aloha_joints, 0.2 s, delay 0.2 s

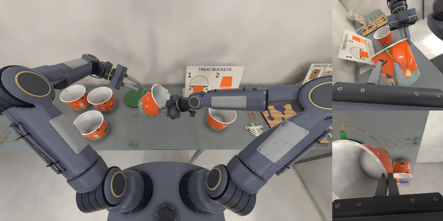R joints 25 33 53 122 -22 14 -49, 412 27 265, 24 71 -66, -97 18 -16, 4. L joints 10 31 0 79 38 84 36, 508 150 353, -7 -86 -51, -83 33 -45, 26. Torso joints 575. Base. Head 0 54. Camera 46 0 778, 58 0 -81, 0 -100 0
[0.178, 0.544, 0.002, 1.380, 0.660, 1.469, 0.629, 0.24, 0.443, 0.579, 0.931, 2.127, -0.383, 0.252, -0.847, 0.03, 0.575, 0.000, 0.000, 0.000, -0.002, 0.950]

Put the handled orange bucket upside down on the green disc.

[0.192, 0.524, -0.024, 1.405, 0.761, 1.509, 0.886, 0.24, 0.683, 0.724, 1.113, 2.171, -0.376, 0.190, -0.967, 0.00, 0.575, 0.000, 0.000, 0.000, -0.001, 0.950]
